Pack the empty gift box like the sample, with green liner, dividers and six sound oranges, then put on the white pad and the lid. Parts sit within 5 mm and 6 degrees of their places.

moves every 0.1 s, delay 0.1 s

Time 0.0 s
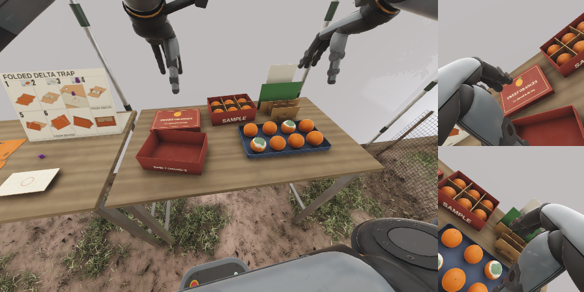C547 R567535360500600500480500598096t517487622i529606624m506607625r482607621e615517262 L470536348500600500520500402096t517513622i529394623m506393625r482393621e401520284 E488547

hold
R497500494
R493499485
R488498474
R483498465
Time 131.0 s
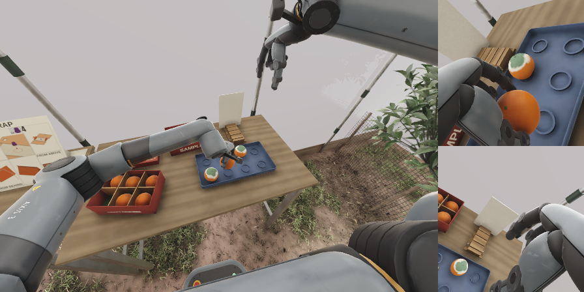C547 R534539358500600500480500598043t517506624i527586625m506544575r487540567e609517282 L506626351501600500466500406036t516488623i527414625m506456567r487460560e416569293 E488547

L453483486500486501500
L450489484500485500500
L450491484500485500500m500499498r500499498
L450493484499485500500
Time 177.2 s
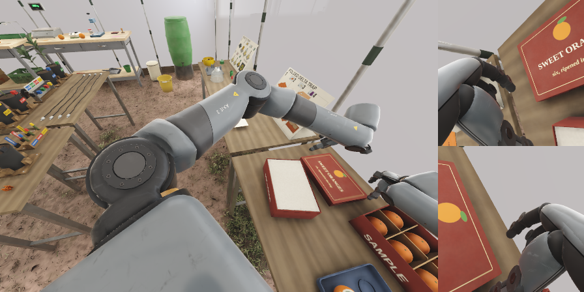C548 R656636319499600501569500572047t516503624i527590625m506544575r487540567e610560219 L606615356461590518418475448048t517497623i528410625m506456575r487460567e516542334 E548548

L505517515498486488500
L504518514498486488500
L504519513498486488500
L503521511498486489500
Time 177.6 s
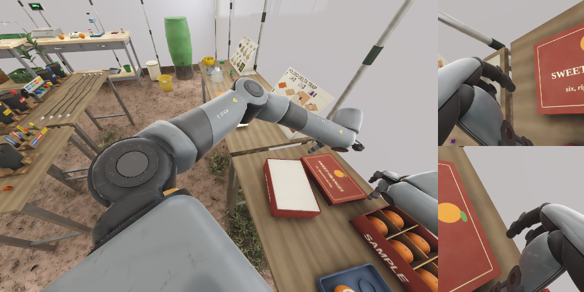C548 R656636319499600501569500572047t516503624i527590625m506544575r487540567e610560219 L609623362475596509428487432048t517497623i528410625m506456575r487460567e515547335 E548548

L502521510498486489500
L502521508499486488500
L501521506499486488500
L500520504499488490500
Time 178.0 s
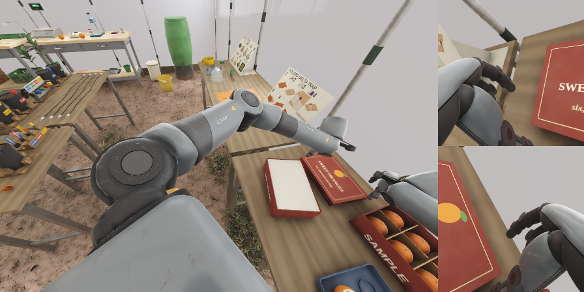C548 R656636319499600501569500572047t516503624i527590625m506544575r487540567e610560219 L610632366490600502443496418048t517497623i528410625m506456575r487460567e513554335 E548548

L500515503499491493500
L500509502499494496500
hold
L500500500500500499500
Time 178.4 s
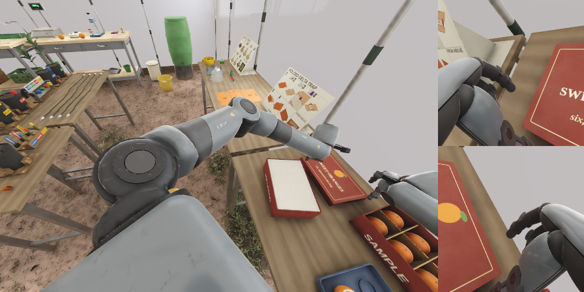C548 R656636319499600501569500572047t516503624i527590625m506544575r487540567e610560219 L611638367499600500453499412048t517497623i528410625m506456575r487460567e513559335 E548548

hold
hold
hold
R500510499 L500510499
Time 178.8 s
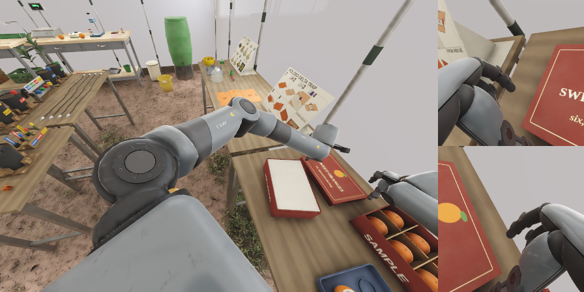C548 R656636319499600501569500572047t516503624i527590625m506544575r487540567e610560219 L611638367500600500453500412048t517497623i528410625m506456575r487460567e512560335 E548548

R500520498 L499520498e505508494
R500525498 L499525498
R500525498 L501524499
R499523499 L500523499
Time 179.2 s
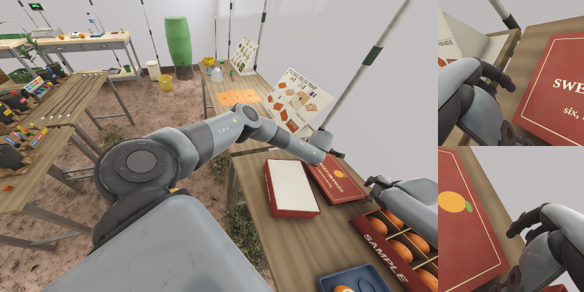C548 R656643318499600501569500572047t516503624i527590625m506544575r487540567e608564221 L610645367500600500453499412048t517497623i528410625m506456575r487460567e514563333 E548548

R500519500 L499519500
R500510500 L500510500
hold
hold
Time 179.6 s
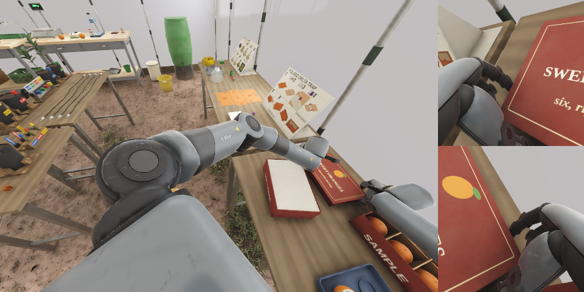C548 R656652318499600501569500572047t516503624i527590625m506544575r487540567e606569223 L610653366500600499453499412048t517497623i528410625m506456575r487460567e516569329 E548548

hold
R500500500 L500500500
hold
Rt500503500i499496500 Lt500495500i500506500
hold
Lt500495500i500506500
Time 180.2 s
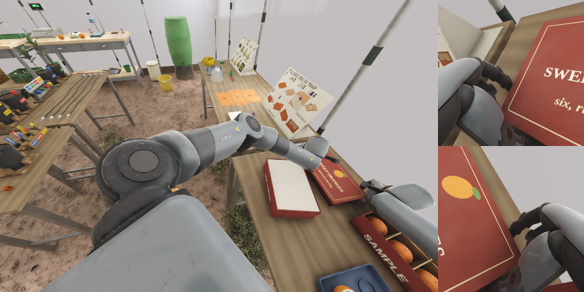C548 R656652318499600501569500572047t517503624i527589625m506544575r487540567e606569223 L611653366500600500453500412046t517497623i527411625m506456575r487460567e516569329 E548548

Rt500503500i499496500 Lt500495500i500506500
Ri499496500 Lt500496500i500505500
Rt500503500i499496500 Lt500496500i500505500
Ri499496500 Lt500497500i500505500
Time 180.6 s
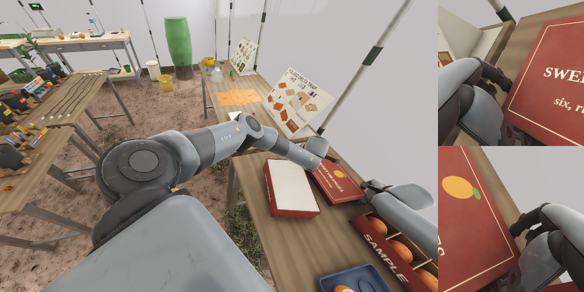C548 R656652318499600501569500572039t517508624i527583625m506544575r487540567e606569223 L611653366500600500453500412034t517489623i527420625m506456575r487460567e516569329 E548548

Rt500502500i499495500 Lt500497500i500505500
Rt500502500i499495500 Lt500497500i500505500
Rt500502500i499495500 Lt500496500i500505500
Rt500503500i499494500 Lt500496500i500501500
Rt500499500i500499500 Lt500498500i500502500
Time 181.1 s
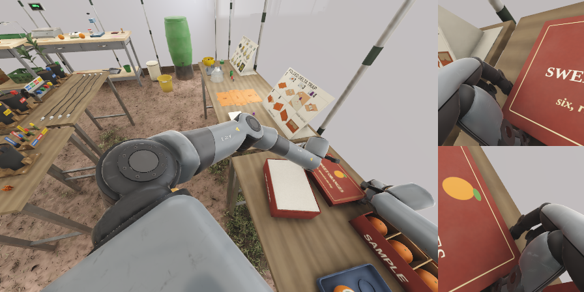C548 R656652318499600501569500572034t516510624i526576625m506544575r487540567e606569223 L610653366500600500453500412028t517486623i526426625m506456575r487460567e516569329 E548548

Rt501503500i500496499m500500499r500500499 Lt500495500i499506499m500500497r500500498
Rt501506500i500495499m500500497r500500497 Lr500500497
R500494499 L500495499t501493500i500507499m500500497
R502485499t501508499i500494499m500500497r500500497e506487496 L502486498i499506499m500500497r500500497
R502476499i500493499m500500497r500500497 L503477498t502493499i500506499m500500497r500500497
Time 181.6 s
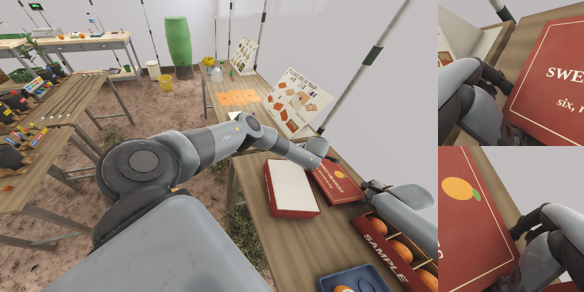C548 R656651318499600501569500572031t516511624i526574625m506544572r487540564e606568222 L610653366500600500453499412025t516484624i526428625m506456572r487460564e515568329 E548548

R501471499499500500500t501507499m500500497r500500497 L502472498499500499500i499507499m500500497
R496467498i500493499m500500497r500500497 L498467498t501494499m500500497r500500497e491477514
R488462497500501500500t502507500m500500497r500500497 L491463497499502500500m500500497e485472519
R478462494500503500500m500500497r500501498 L483462496500503500500m500500497r500499498e477473523
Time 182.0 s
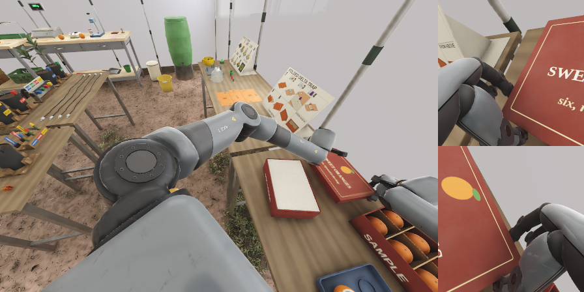C548 R657641317500600500569500572029t516513623i526572625m506544569r487540561e609560219 L611643366501600499453500412022t517482623i526429625m506456569r487460561e513561334 E548548

R468466491500504500500 L476466494500504500500e469476523
R461471489500504500500 L470471493500504500500e466478521
R458475489500504501500 L468475493499504500500t502495500m500499499r500499499e466478518
R456480488500504501500 L465481492499505501500
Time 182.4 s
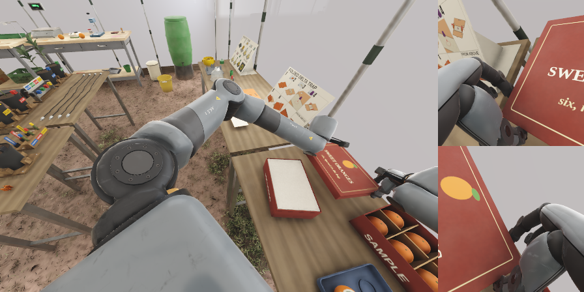C548 R644624313501600500573499568028t516514623i526572625m506544566r487541559e613551209 L601626364501600500449500414022t516481623i526430625m506456565r487459559e500549344 E548548

R455483488500504500500 L464484492500505501500
R454487488500504501500e501491490 L464488491500504501500
R452492488500504501500 L462492491499504501500
R451496488500504500500 L462496491499505500500
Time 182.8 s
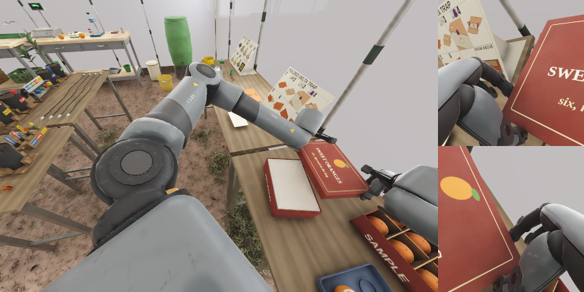C548 R626617307500600501577500564028t516514623i526572625m506544566r487541559e614548202 L586619361500600500444500417022t516481623i526430625m506455565r487458558e484542349 E548548

R451500487500504500500 L462501491499505500500
R452503488500504501500e500503505 L462504491500504501500
R453507488500504501500 L463507490500504501500e465495499
R458508489499503501500 L467509491499504501500e470494498
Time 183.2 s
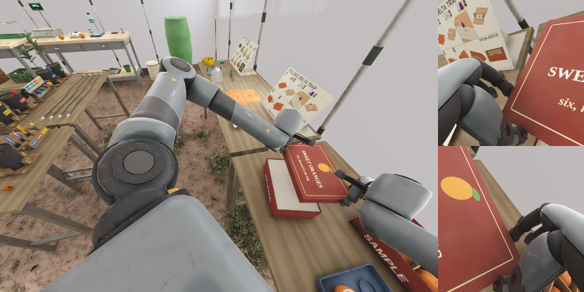C548 R605616301500600501581499559028t516514623i526572625m506544566r487541559e615548201 L569617358500600500439500421022t516481623i526430625m506455565r487458558e468540351 E548548

R467507492500502500500e498511509 L475508493499504500500e478496497
R478507495500502500500 L483509494
R490503499
hold
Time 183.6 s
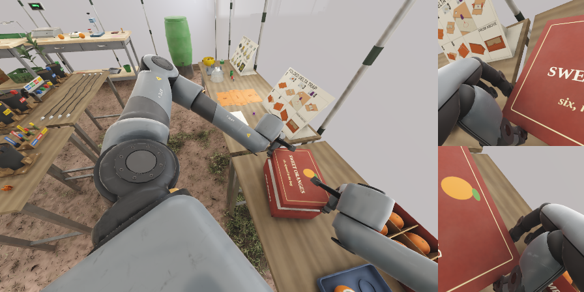C548 R592620297500600501583499555028t516514623i526572625m506544566r487541559e614552205 L558621356500600500435500424022t516481623i526430625m506455565r487458558e458539350 E548548

hold
R497504499502500498500 L498505497502500497500
R494508497503499494500 L495509495504500494500
R492513497504499493500 L493514494504500494500
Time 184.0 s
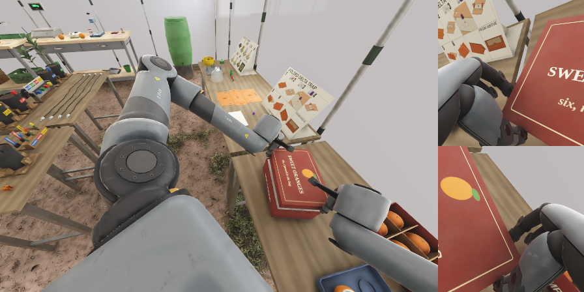C548 R591621297501600501583498555028t515514623i526572625m506544566r487541559e614553205 L557622355502600501435502424022t516481623i526430625m506455565r487458558e456539350 E548548

R493515498504500495500 L495516495503500495500
R496517500502500497500 L497518497501500497500
R498515501 L499516498t503495500
R501509503 L502510500500500499500
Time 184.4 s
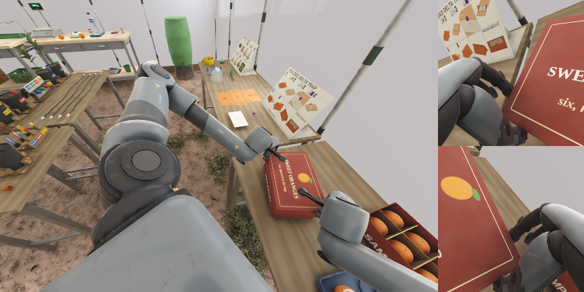C548 R589627296509599506583489555028t516514623i526572625m506544566r487541559e613558206 L555628354509599505436510424022t516481623i526430625m506455565r487458558e454544349 E548548

R504503505 L505504502
R505500506 L506501503500500500500
R505500507t503506500m500501499r500501499 L507500504
R505500506 L507500504
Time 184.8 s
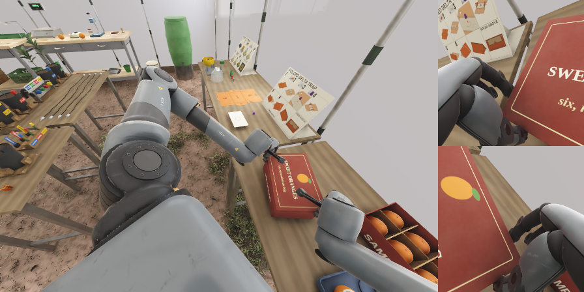C548 R591629297509599505583489555028t516514623i526572625m506544566r487541559e613559207 L556631355509599505436510424022t516481624i526430625m506455565r487458558e455546350 E548548

R504499506e500496504 L506500503
L504500502
hold
R499501501500500501500 L501502499
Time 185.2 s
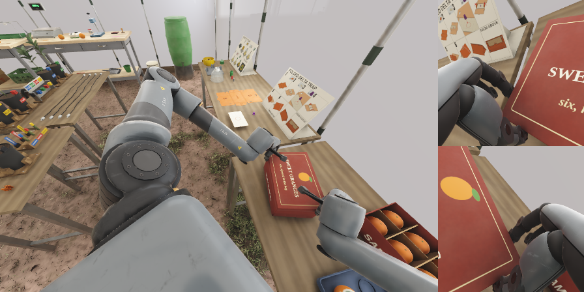C548 R592629299509599505583489555029t516513624i526571625m506545565r487542558e613558208 L558630357509599506436510424022t516481624i526430625m506455565r487458558e457546350 E548548

R498502500500500502500 L500503498499500501500
R499504501499500503500t504508499 L500505498498500503500
R501506502498500505500 L502507498497500505500
R501509502497500506500 L503510499496500506500
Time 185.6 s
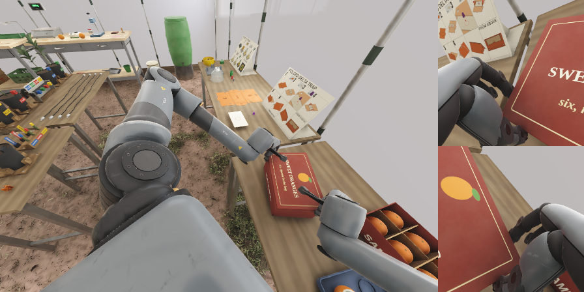C548 R592630299507600504583492555028t516513624i526571625m506545565r487542558e613559207 L558631357507600504436508424022t516481624i526430625m506455565r487458558e457546350 E548548

R501510502496500506500t503506500 L503512499496500506500e514498502
R500510502498500504500 L502511499
R499509501 L501510499499501501500
R498508500 L500509498t504495499
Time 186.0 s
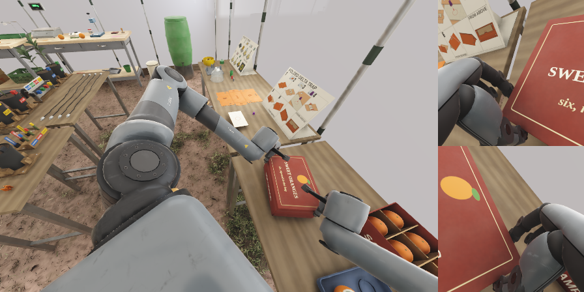C548 R592634299499600500583501556028t516513623i526571625m506545565r487542558e612559207 L558636357500600500436500423022t516481624i526430625m506455565r487458558e462546351 E548548

R498507501 L500507498
L500505498500500500500
hold
hold
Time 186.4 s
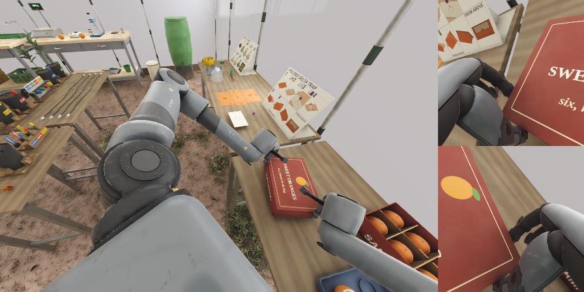C548 R592637299499600500583501556028t516513624i526571625m506545565r487542558e612561207 L558638357499600500435499424021t517481624i526430625m506455565r487458558e463547351 E548548

hold
Rt502503500i500497500 Lt502498500i500503500
Rt501500500i500499500 Lt500501500i500501500
Rt500499500i500501500 Li500499500
Rt500498500i500502500 Lt500502500i500499500
Rt500498500i500503500 Lt501502500i500498500
Rt501497500i500503500 Lt501503500i500497500
Rt502496500i501508500m500499504r500499503 Lt501505500i501494500m500501504r500501503
Rm500499506r500499505 Lt501505500i501494500m500500506r500501505
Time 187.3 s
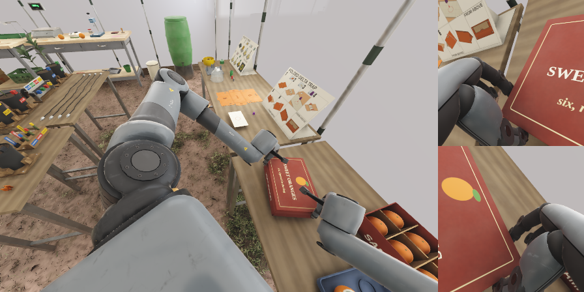C548 R592637299499600500583501556033t515510624i526574625m506545565r487542558e612561208 L558639357499600500435499424025t516483624i526427625m506455565r487458558e463547351 E548548

Rt502498500m500499507r500498506 Lm500500506r500501506
Rt501500500m500500505r500499505 Lt500499500i500499500m500500506r500501505
R501495499t500501500m500500504r500499504 L499495501i500501500
R502486497 L498485503m500501503r500500502
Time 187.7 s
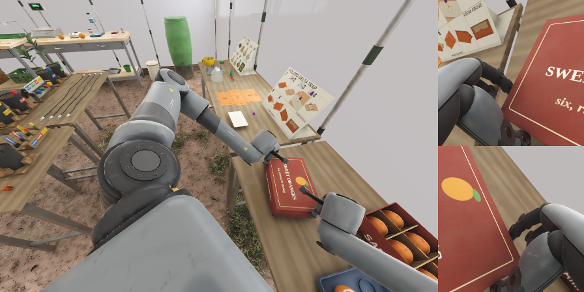C548 R592637299499600500583501556039t517507623i527581625m506544572r487540564e612561208 L559639356499600499435499424033t517488624i526421625m506456572r487459564e463548351 E548548

R503477495t500501500e504483493 L497476505
R504471492t500502500 L496470507m500500501r500500501
R507466487t500503500 L493466512
R512462482 L489463518
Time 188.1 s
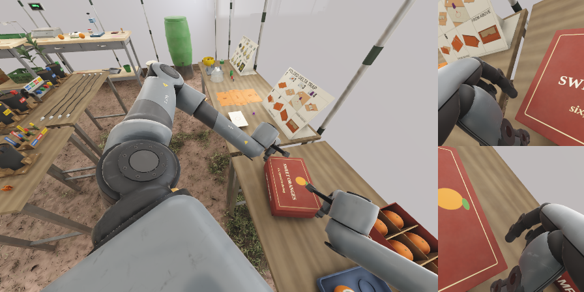C548 R593629297499600500583501556038t517508623i527581625m506544574r487540566e614556204 L557630359499600500435499424030t517486624i526422625m506456575r487460566e459543350 E548548

R514461478 L487461521
R513462478 L487462522
R511468481e498474474 L489467519
R509476486e497480481 L492476514
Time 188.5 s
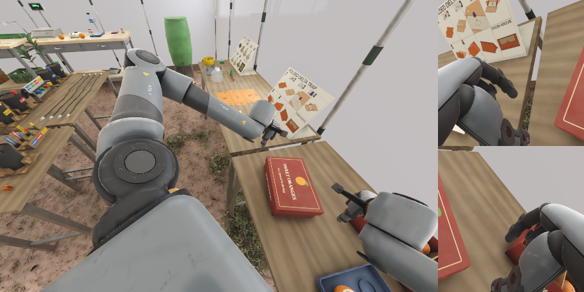C548 R599612288499600501583500556036t517510624i527581625m506544574r487540566e614546191 L552614368500600500435499424030t517486624i526422625m506456575r487460567e450534348 E548548

R506485492 L495485509
R503494497
L500499502
hold
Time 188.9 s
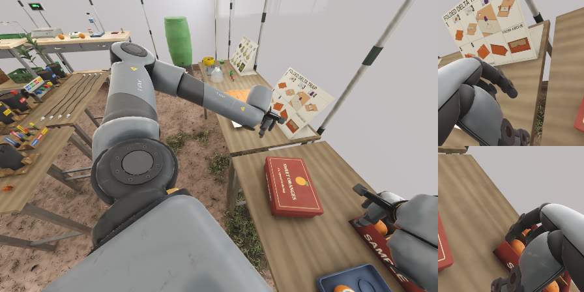C548 R601605284499600500583500556036t517510624i527581625m506544574r487540566e614540186 L550606372499600500435499424030t517486624i526422625m506456575r487460567e447531346 E548548

L500500500
hold
hold
hold
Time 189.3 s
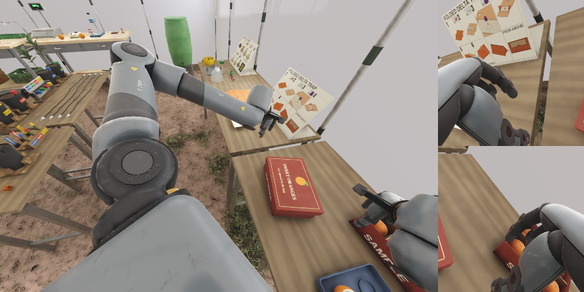C548 R601605284499600500583501556036t517510624i527581625m506544574r487540566e614540186 L550606372499600500435499424030t517486624i526422625m506456575r487460567e447531346 E548548

hold
hold
hold
hold
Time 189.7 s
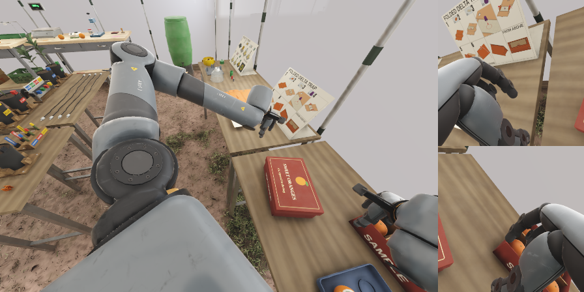C548 R601605284499600500583500556036t517510624i527581625m506544574r487540566e614540186 L550606372499600500435499424030t517486624i526422625m506456575r487460567e447531346 E548548

done
